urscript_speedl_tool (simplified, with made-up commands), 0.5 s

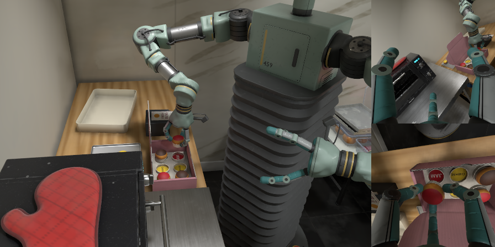R -10 765 1048, -11 99 11, -49 4 -87, 45, tips 0 -31 146, 26 15 146, -26 15 146. L 226 482 631, -90 7 42, 43 4 90, 142, tips 0 82 147, 71 -41 147, -71 -41 147. Base. Camera 870, 1 55 84, 100 -3 0

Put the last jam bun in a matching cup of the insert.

right: speedl(in_tool([0.020, 0.005, 0.100, 0.00, 0.00, 0.00]), a=5)
right: rq_move(201)
right: set_thumb([0.000, 0.000, 0.000])
right: set_index([0.000, 0.000, 0.000])
right: set_middle([0.000, 0.000, 0.000])
left: speedl(in_tool([0.000, 0.000, 0.000, 0.00, 0.00, 0.00]), a=5)
left: rq_move(0)
left: set_thumb([0.000, 0.000, 0.000])
left: set_index([0.000, 0.000, 0.000])
left: set_middle([0.000, 0.000, 0.000])
set_base([0.000, 0.000, 0.000])
